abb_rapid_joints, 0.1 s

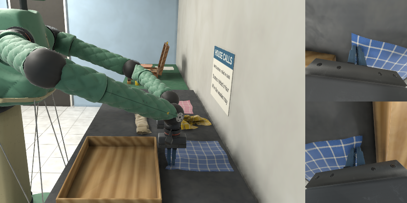R joints 91 56 -116 91 89 -65 -55, 803 -449 864, 0 0 -100, -100 -1 0, 6. L joints 71 0 -88 69 71 -85 -20, 800 -253 864, 0 0 -100, 100 0 0, 4. Torso joints 754. Base. Camera 720 -1458 1431, 0 96 -29, 100 0 2
T_ROB_R: MoveAbsJ [91.0,56.0,-115.9,91.1,89.2,-64.5,-55.0], vmax, fine, tool0;
T_ROB_R: g_MoveTo 5.8;
T_ROB_L: MoveAbsJ [71.4,-0.1,-87.9,69.0,71.3,-84.9,-20.2], vmax, fine, tool0;
T_ROB_L: g_MoveTo 4.4;
Set_torso [753.9];
Set_base [0.0,0.0,0.0];

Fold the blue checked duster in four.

T_ROB_R: MoveAbsJ [90.7,55.8,-115.7,90.6,89.5,-64.5,-55.4], vmax, fine, tool0;
T_ROB_R: g_MoveTo 0.9;
T_ROB_L: MoveAbsJ [71.3,-0.4,-88.0,68.3,71.4,-85.0,-20.1], vmax, fine, tool0;
T_ROB_L: g_MoveTo 0.0;
